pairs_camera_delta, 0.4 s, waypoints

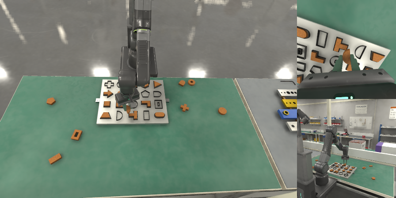R -110 45 930, -7 59 81, -89 33 -32, 23. Base. Camera 853, 7 -59 -80

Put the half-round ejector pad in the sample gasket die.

position x=-34 y=+14 z=-11 rotation rx=-1.5 ry=+10.0 rz=+13.8 grip=-23 | base forward=+0 left=-1 turn_left=+0.0
